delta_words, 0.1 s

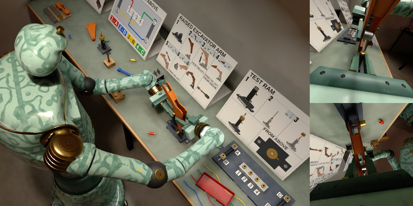R 119 1116 641, -54 47 70, -78 2 -62, 26. L 85 1150 685, 59 24 -77, -79 2 -61, 14. Base. Camera 1267, 0 84 54, 100 0 0

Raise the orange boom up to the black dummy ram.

R up 1 tipaway 0 close 26 L right 1 up 1 near 3 tipaway 0 close 14 B500500500
